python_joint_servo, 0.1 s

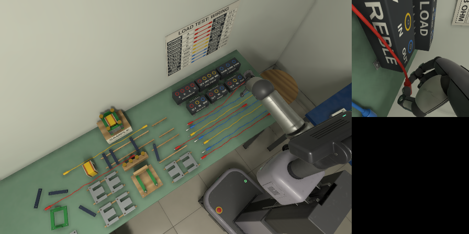R joints 107 2 -30 91 46 22 -44, 492 -463 44, -21 -61 -76, 94 -35 2, 2, tips 15 28 90, 16 48 92, 5 38 53, -8 35 48. Torso joints 795. Base. Camera 232 446 1329, 28 -28 -92, -69 -72 1
arm.servo_j([1.861, 0.038, -0.517, 1.590, 0.802, 0.376, -0.772])
arm.gripper.move(0.002)
arm.move_thumb(0.015, 0.028, 0.090)
arm.move_index(0.016, 0.048, 0.092)
arm.move_middle(0.005, 0.038, 0.053)
arm.move_ring(-0.008, 0.035, 0.048)
torso.move(0.795)
base.move(0.000, 0.000, 0.000)

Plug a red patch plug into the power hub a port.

arm.servo_j([1.873, 0.031, -0.515, 1.596, 0.810, 0.369, -0.770])
arm.gripper.move(0.000)
arm.move_thumb(0.015, 0.032, 0.089)
arm.move_index(0.016, 0.044, 0.090)
arm.move_ring(-0.008, 0.035, 0.049)
